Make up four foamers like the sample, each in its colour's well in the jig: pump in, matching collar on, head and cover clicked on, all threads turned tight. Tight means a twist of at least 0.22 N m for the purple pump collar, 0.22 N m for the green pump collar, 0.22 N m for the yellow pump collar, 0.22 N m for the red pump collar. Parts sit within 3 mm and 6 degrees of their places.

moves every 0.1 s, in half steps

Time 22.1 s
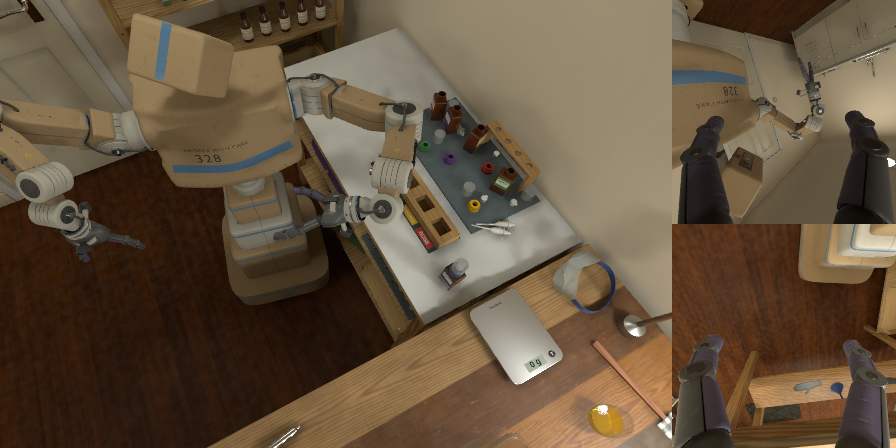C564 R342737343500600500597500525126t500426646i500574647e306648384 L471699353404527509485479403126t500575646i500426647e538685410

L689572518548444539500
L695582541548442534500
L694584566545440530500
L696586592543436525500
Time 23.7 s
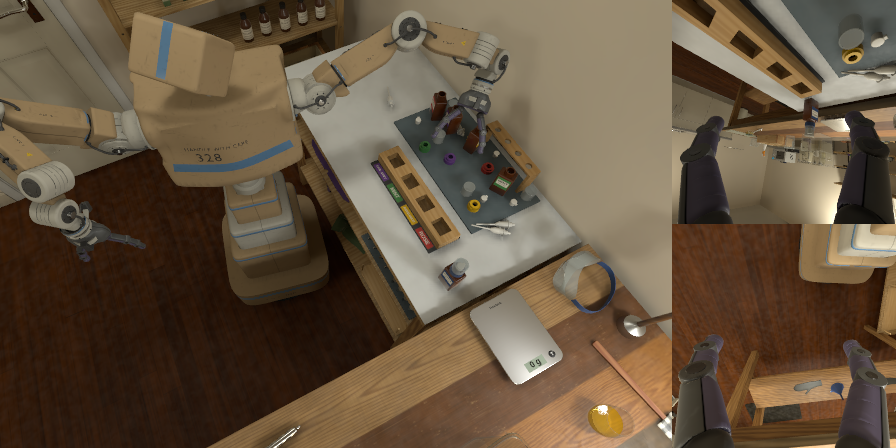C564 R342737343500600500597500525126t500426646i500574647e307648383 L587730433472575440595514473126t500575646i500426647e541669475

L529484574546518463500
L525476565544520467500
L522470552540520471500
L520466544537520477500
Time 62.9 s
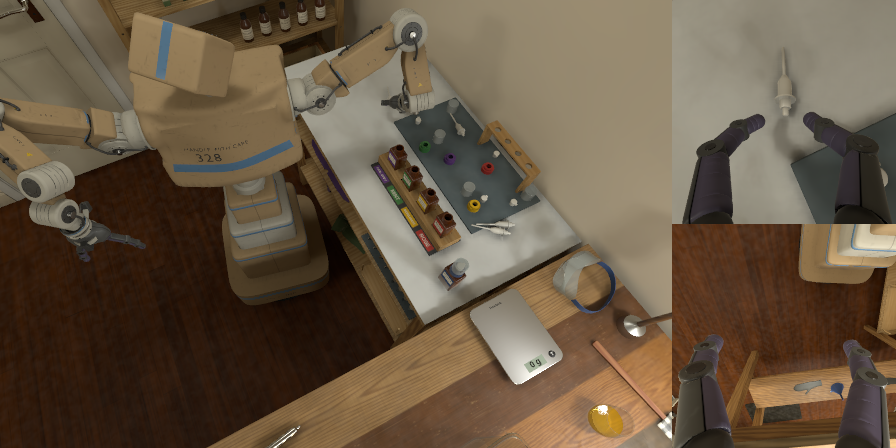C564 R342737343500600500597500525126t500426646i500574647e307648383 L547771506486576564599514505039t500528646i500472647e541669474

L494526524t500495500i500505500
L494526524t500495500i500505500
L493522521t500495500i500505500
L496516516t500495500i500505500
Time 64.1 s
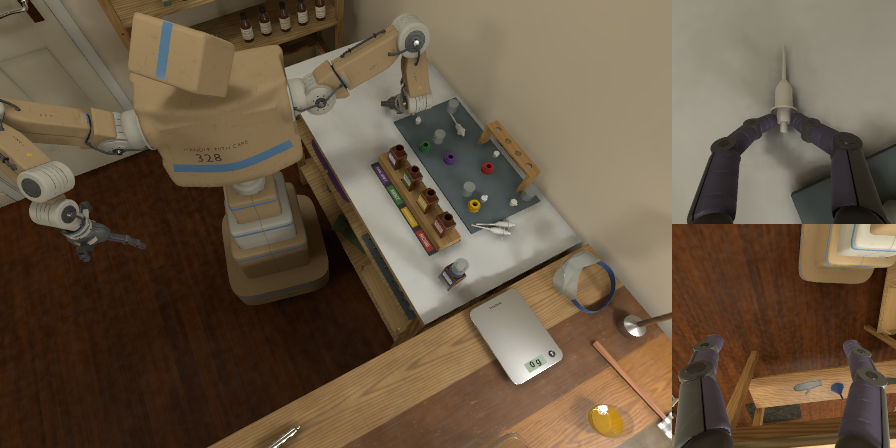C564 R342737343500600500597500525126t500426646i500574647e307648383 L546778511486576564599514505011t500514645i500486646e543673475

L500480487t500490496
L504460471
L507436447493500505500
L507420431483502511500
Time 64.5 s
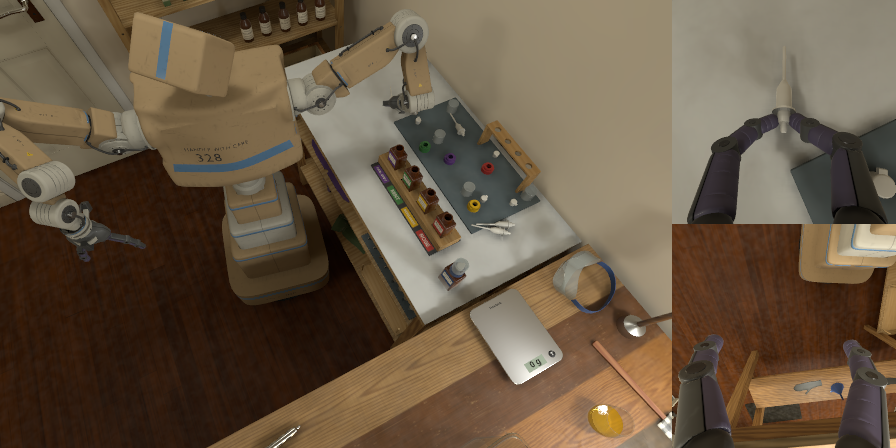C564 R342737343500600500597500525126t500426646i500574647e307648383 L548771505486577562599515504009t500513645i500487646e541668475

L504416428467508519500
L503418429454512528500
L501422433445514532500
L502424431440516532500
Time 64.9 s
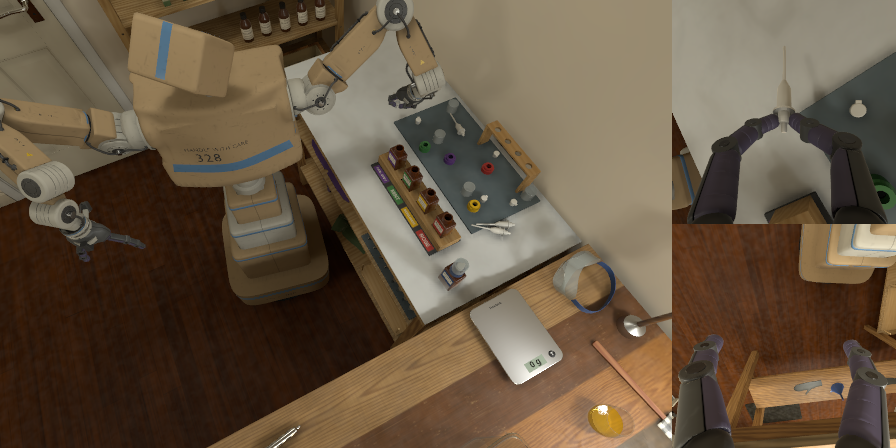C564 R342737344500600500597500525126t500426646i500574647e307648384 L548755489475588540595531490008t500513645i500488646e530655477

L501424428436518527500
L500426428434518522500
L497426428434518517500
L496428430435518516500
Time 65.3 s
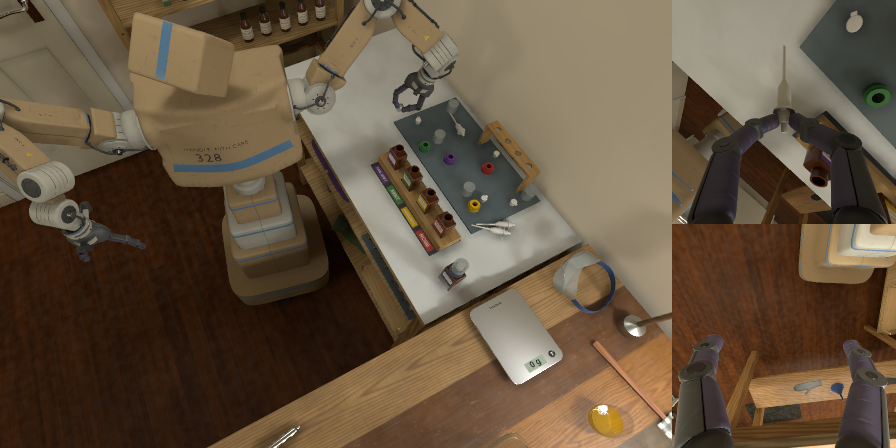C564 R342737343500600500597500525126t500426646i500574647e307648383 L548740474463593504586536463008t500513645i500488645e522649480

L496428430433518512500e490506524
L497430428431516507500
L496432426431514502500
L494436425436514501500
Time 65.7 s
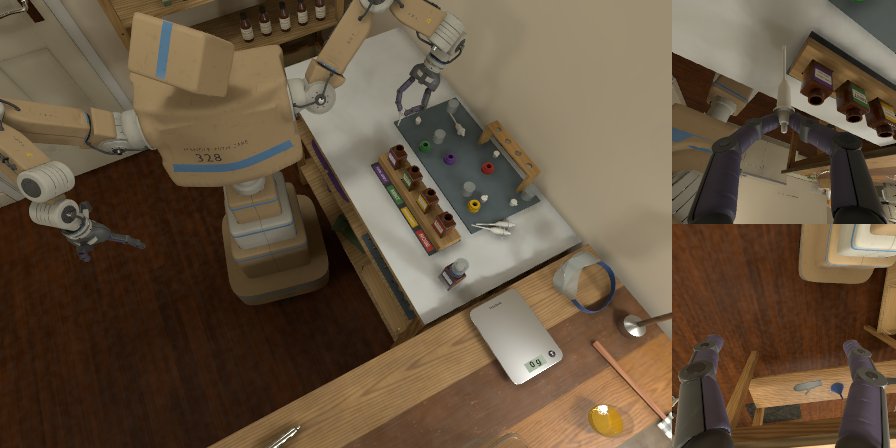C564 R342737344500600500597500525126t500426646i500574647e307648383 L547726458457584467578517440008t500513645i500488645e519650485

L493446422449510498500
L494462429467506498500
L496490451482502500500
L498512474
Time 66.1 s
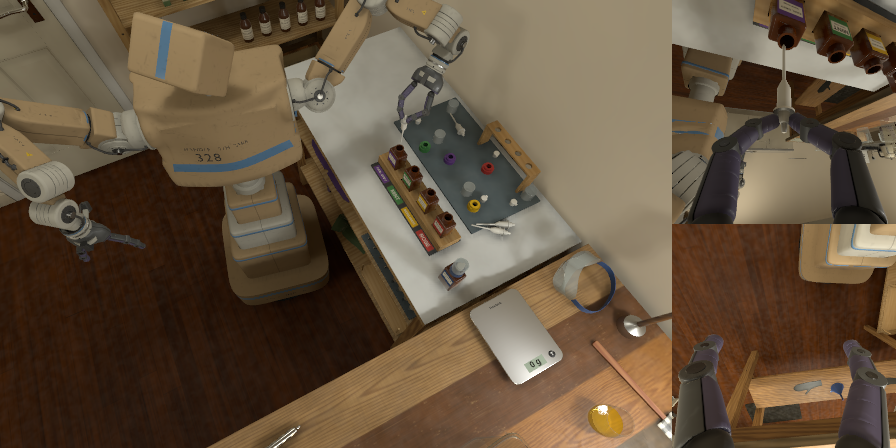C564 R342737343500600500597500525126t500426646i500574647e307648383 L546719443455574450575501434008t500513645i500488645e519657493

L498514490
hold
L497498501
hold
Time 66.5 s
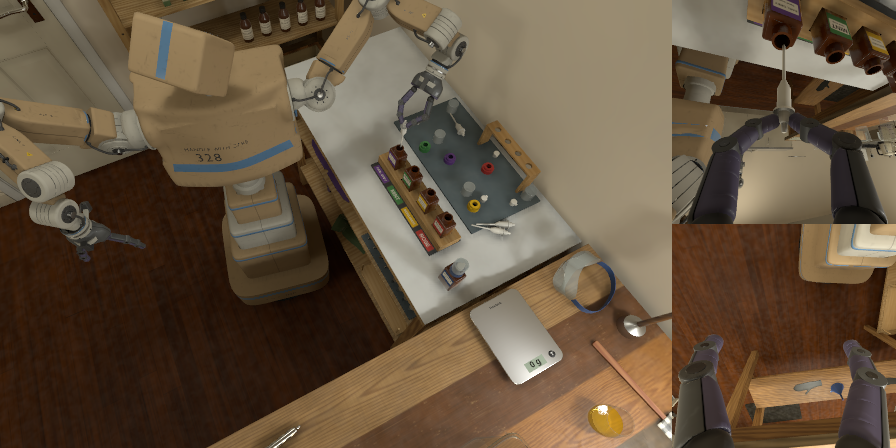C564 R342737343500600500597500525126t500426646i500574647e307648383 L546721441455573449575500434008t500513645i500488645e521660495

L497500501
L497508501501500503500
L496520498503500506500
L498538499
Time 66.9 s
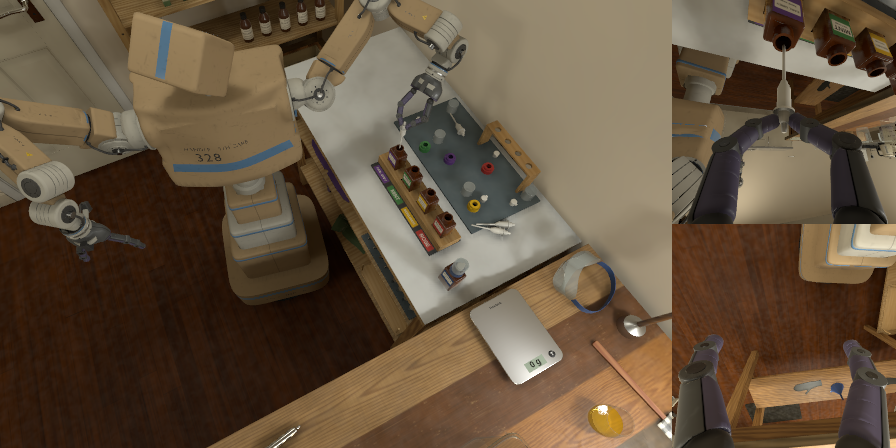C564 R342737343500600500597500525126t500426646i500574647e307648383 L546723441453573450575502434008t500513645i500488645e522661495

L499552502
L498558504
L496558503t500490496i500512495
L497550501
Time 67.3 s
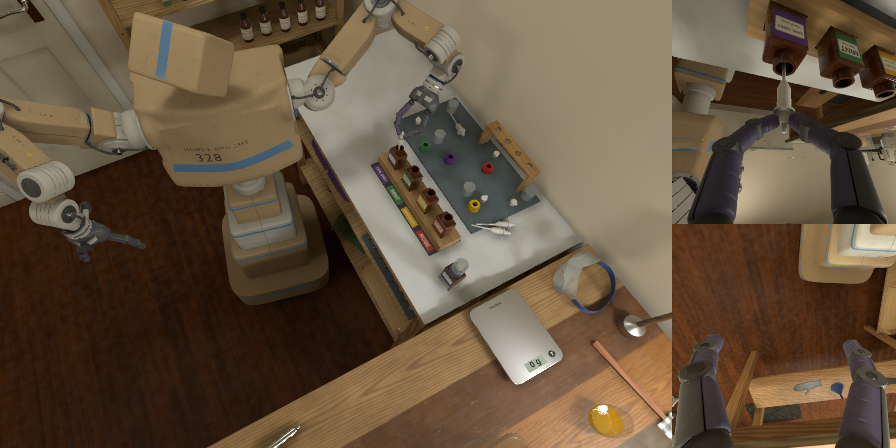C564 R342737344500600500597500525126t500426646i500574647e307648383 L546735441452572450575503434008t500512645i500488645e525668498

L497544501
L499536502
L499532502
L496526503
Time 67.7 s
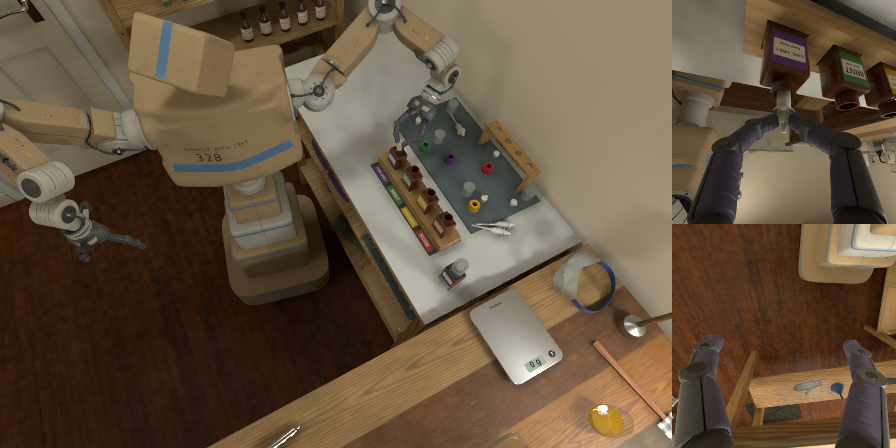C564 R342737343500600500597500525126t500426646i500574647e307648383 L546744441452572450575503434007t500512645i500488645e528673499

L496522503
L497514501
L499508502
L499504502
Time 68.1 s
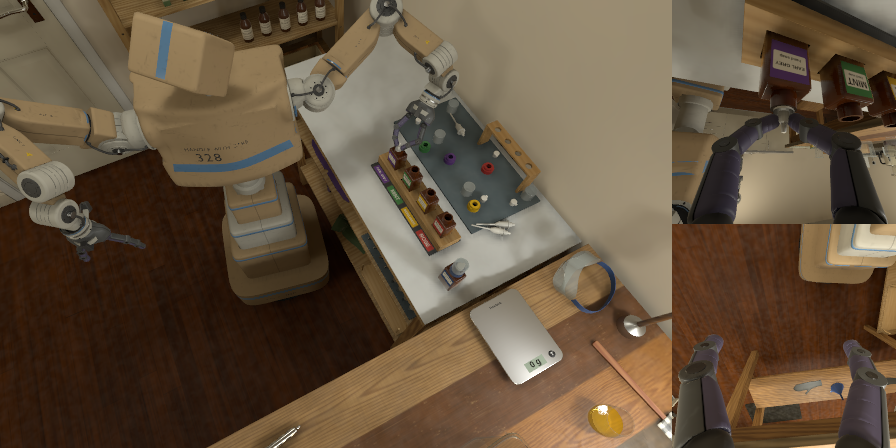C564 R342737343500600500597500525126t500426646i500574647e307648383 L546748441453572450575503434007t500512645i500488645e528675499

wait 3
L496498503t500495498i500506498
L496496503t500501500i500501500
Lt500502500i500498500
L499492502t500504500i500496500
